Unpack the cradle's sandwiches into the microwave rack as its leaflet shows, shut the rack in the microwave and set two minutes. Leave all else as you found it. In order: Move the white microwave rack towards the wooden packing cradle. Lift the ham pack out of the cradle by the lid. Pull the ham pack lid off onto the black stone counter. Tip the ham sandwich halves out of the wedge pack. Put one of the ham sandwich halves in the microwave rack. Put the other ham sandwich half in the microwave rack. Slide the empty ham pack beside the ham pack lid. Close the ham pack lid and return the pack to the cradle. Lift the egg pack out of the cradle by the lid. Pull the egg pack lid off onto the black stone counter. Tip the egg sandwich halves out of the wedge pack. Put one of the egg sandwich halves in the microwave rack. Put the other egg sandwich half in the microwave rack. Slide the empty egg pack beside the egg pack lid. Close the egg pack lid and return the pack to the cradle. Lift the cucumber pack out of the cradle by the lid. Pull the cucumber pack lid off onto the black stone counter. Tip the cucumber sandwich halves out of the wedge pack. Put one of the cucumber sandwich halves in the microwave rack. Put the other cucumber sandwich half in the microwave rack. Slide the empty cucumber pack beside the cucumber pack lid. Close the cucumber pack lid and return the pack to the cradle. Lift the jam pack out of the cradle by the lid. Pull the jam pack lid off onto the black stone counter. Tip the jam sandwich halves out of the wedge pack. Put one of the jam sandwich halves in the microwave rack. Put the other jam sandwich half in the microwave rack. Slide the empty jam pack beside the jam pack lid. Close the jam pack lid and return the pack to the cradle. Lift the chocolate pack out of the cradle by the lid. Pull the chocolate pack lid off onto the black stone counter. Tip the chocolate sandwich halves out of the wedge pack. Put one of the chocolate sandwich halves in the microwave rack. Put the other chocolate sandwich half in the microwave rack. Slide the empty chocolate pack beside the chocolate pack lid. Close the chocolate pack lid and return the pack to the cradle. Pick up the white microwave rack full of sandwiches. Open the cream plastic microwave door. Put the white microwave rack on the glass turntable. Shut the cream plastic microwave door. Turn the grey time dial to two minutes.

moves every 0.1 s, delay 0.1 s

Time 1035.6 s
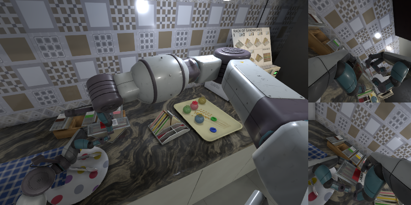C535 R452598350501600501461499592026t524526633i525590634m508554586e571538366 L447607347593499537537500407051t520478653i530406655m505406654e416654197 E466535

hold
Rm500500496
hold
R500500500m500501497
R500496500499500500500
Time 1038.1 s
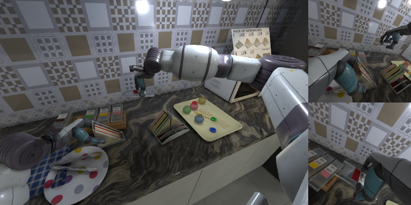C535 R481595413488599495466500594026t524526634i525590635m508555579e607542355 L442610345567569527538499407051t523478653i530406655m506406654e387633212 E466535

R502552504502501497500e496513502
R500552501502501497500e491512504
R500552500502501497500e491514504
R500553500501500497500e490516504
R501552501501500497500e489516504
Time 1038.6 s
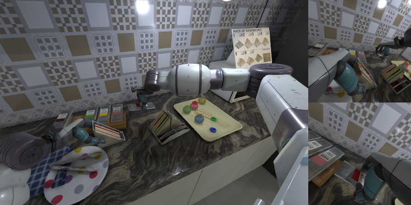C535 R482622415493600497467500594026t524526634i525590635m508555579e604549356 L442610345567569526537499407051t523478653i530406655m506406654e387633212 E466535

R501550502502500497500
R500545500502500497500
R500536501
R500524500501501499500
R501516500
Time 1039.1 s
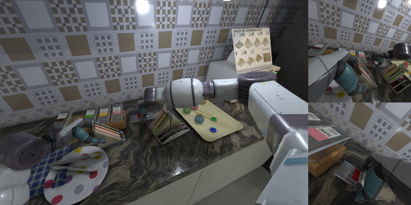C535 R482644416497600499467500594026t524526634i525590635m508555579e599557358 L442610345567569526537499407051t523478653i530406655m506406654e387633212 E466535

R500508499
hold
hold
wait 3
Rt501511497i502490497 Lt502462490
Rt500499500i500499500
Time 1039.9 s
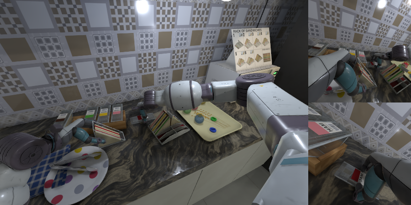C535 R482646416497600500468499595026t524526634i525590634m508555579e598559358 L442610345567569527537499407051t523478653i530406655m506406654e387633212 E466535

Ri500501500
Rt500499500
Rt500499500i500501500
R501503500t500498500i500501501
R501499500t500497502i499502503
R501492500t500497502e501493500
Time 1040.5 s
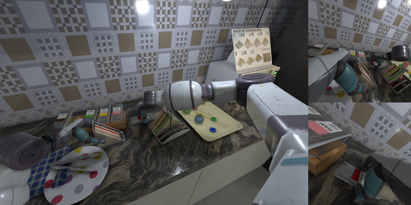C535 R482646416497600500468499595029t524524633i525592634m508555579e598559358 L442610345567569527537499407051t522478653i530406655m506406654e387633212 E466535

R501482500i499502503e503489500
R500470501m500500501e506487499
R500469500t500501500i500499499m500499507e505489499
R499475500i500499499m500500507e502491500
R500487500m500500508
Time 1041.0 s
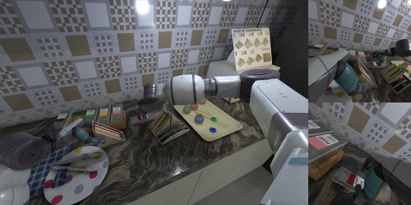C535 R482635416497600500468499595031t524522635i524593637m508554583e600555358 L442610345567569527537499407051t522478653i530406655m506406654e387633212 E466535

R500494500m500500507
R500495501m500500506
hold
hold
Rm500500501
hold
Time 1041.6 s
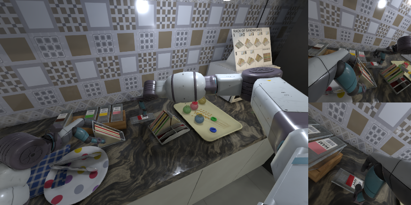C535 R482632416498600499468500595031t524523635i524593636m508555592e601553358 L442610345567569527537499407051t522478653i530406655m506406654e387633212 E466535

Rt500500501i499502502
Rt500494509i498509511
Rt500482517i497522517
Rt499470516i498530514
Rt501470508i500524505
Rt498481501i501510500
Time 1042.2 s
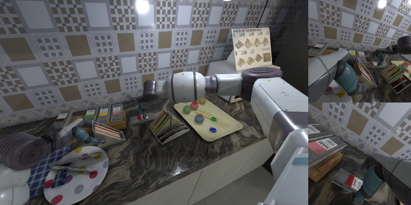C535 R482632416498600499468500595069t523499653i521622654m508554593e601553357 L442610345567569527537499407051t522478653i530406655m506406654e387633212 E466535

Ri501504499
Ri500503499
hold
Rt499499500
R501494500499500502500t500507501i500496501
R503485501498500506500t500511501i500493502
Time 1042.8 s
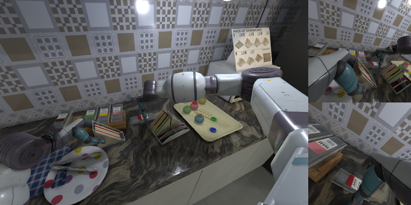C535 R482632416498600499468500595085t522486652i522629653m508554593e601553357 L442610345567569527537499407051t522478653i530406655m506406654e387633212 E466535

R505472502496500512500t500514501i500490501
R507462502495500516500t500511501i500490501
R507456497494500519500i500490500e533488483
R505456488493500519500i500490500
R501463473494500517500t499500498i499489500
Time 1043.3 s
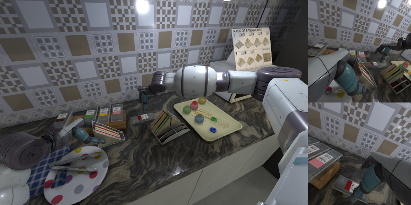C535 R483617416477597493468499595061t522503656i522615655m508554593e612550352 L442610345567569527537499407051t522478653i530406655m506406654e387633212 E466535

R496475458495500513500t499503499i499489500
R492484447496500510500t500507500i500489500
R490488444497500508500t500510500i500489500
R490490443497499507500t500510500i501489500
R490492443497499506500t500509500i501489500
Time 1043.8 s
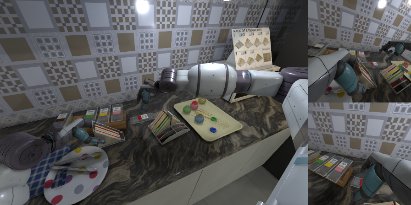C535 R480604395456589487468499595047t521509654i521598655m508554593e624549344 L442610345567569526537499407051t522478653i530406655m506406654e387633212 E466535

R490491443497500506500t500509500i501489500
R491492443497500507500t500510500i501489500e507498494
R492492450498499506500t500510500i501489500
R493493462498499504500t500511500i501489500
R495497476498499502500t500511500i501494500
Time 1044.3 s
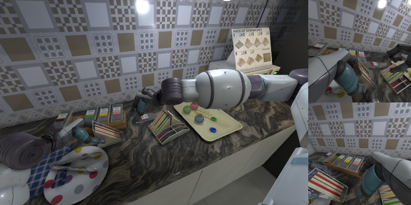C535 R475599366446583484468498595024t521524654i523581655m509554593e628549341 L442610345567569527537499407051t522478653i530406655m506406654e387633212 E466535

R497499487499500502500t500511500i501495500 Lt504462490m500514496
R499500495499500501500t500512500
Rt500502499
Rt500509497i501490497m500500498
Rt500502500i500499500m500499500
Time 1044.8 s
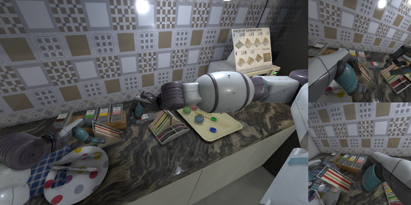C535 R474598359444581482468499595004t522539654i524573655m508554593e628549341 L442610345567569526537499407051t522478653i530406655m505406654e387633212 E466535

Rt500503500m500500501
Rt500501501m500500501
Rt501506498i501495498m500500499
Rt500502500i500501500m500500499
Rm500500501
